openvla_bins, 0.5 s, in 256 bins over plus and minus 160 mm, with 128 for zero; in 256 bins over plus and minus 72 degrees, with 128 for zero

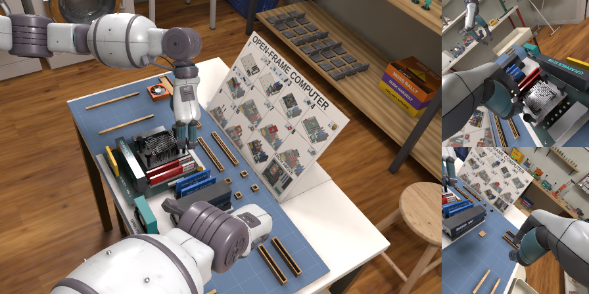R 39 208 816, -8 66 75, 73 -47 49, 8, tips 21 38 153, 23 79 155, 8 55 93. L -103 -29 1112, -7 66 75, -27 -74 62, 24, tips 25 -37 153, 34 -82 154, 9 -80 154. Camera 926, 8 -66 -75

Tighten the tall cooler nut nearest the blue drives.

128 128 128 128 128 128 18 128 128 128 128 128 128 128 128 128 128 127 126 128 128 128 52 127 127 128 128 130 128 128 131 128
